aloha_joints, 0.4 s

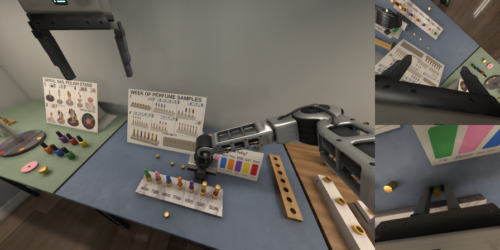R joints 77 31 -112 101 -108 65 99, 385 -115 16, 0 0 -100, -38 -92 0, 30. L joints 127 29 -96 83 -59 106 -123, 431 130 462, 0 0 -100, 0 100 0, 110. Torso joints 445. Base. Camera 124 -13 548, 76 -12 -64, -16 -99 0
[2.222, 0.507, -1.672, 1.446, -1.025, 1.852, -2.153, 1.00, 1.344, 0.545, -1.952, 1.767, -1.884, 1.136, 1.720, 0.27, 0.445, 0.000, 0.000, 0.000]

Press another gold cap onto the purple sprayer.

[2.222, 0.508, -1.672, 1.447, -1.025, 1.852, -2.153, 1.00, 1.359, 0.552, -1.945, 1.784, -1.873, 1.150, 1.722, 0.00, 0.445, 0.000, 0.000, 0.000]
